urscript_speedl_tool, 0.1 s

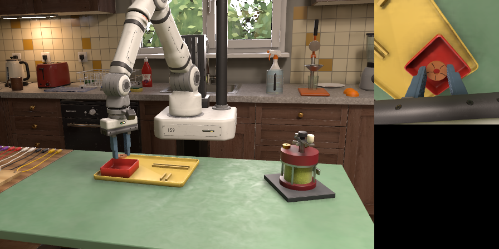R -222 363 1094, 0 100 1, -76 1 -65, 33. Base. Camera 438, -1 24 97, 100 2 0

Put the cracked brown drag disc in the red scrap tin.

speedl(in_tool([-0.056, 0.007, 0.096, 0.00, 0.00, 0.00]), a=5)
rq_move(255)
set_base([0.000, 0.000, 0.00])
